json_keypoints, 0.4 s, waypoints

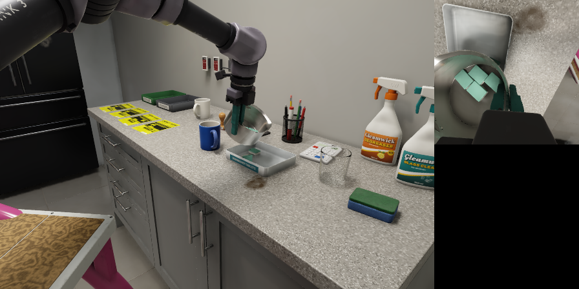R 531 591 127, -11 18 -98, -65 -76 -7, 8. Camera 573 -203 395, -12 92 -37, 99 12 -2
{"arm": {"points": [543.2, 569.7, 244.8, 539.6, 601.3, 128.2, 521.7, 580.3, 126.4]}}

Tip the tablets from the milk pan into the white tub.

{"arm": {"points": [535.5, 596.2, 240.1, 515.1, 637.3, 128.7, 501.7, 622.5, 127.5]}}
